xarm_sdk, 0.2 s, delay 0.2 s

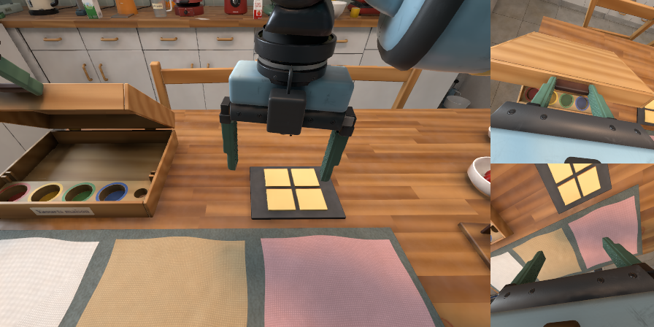R 466 10 212, 0 0 -100, 0 -100 0, 110. L 526 445 259, 60 11 -80, 18 -98 0, 60. Base. Head 10 42. Camera 241 15 412, 73 13 -67, 17 -98 0
right.set_servo_cartesian([466.0, 10.3, 211.8, 179.9, 0.0, -0.1])
right.set_gripper_position(850)
left.set_servo_cartesian([525.9, 444.8, 258.7, -180.0, -37.3, 10.4])
left.set_gripper_position(464)
base.move(0.0, 0.0, 0.0)
head.move(9.9, 42.1)

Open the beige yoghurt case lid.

right.set_servo_cartesian([465.8, 10.0, 211.8, 180.0, 0.0, -0.1])
left.set_servo_cartesian([567.2, 450.2, 294.4, -180.0, -39.0, 10.5])
left.set_gripper_position(385)
base.move(-0.1, 0.1, 0.0)
head.move(10.1, 42.1)
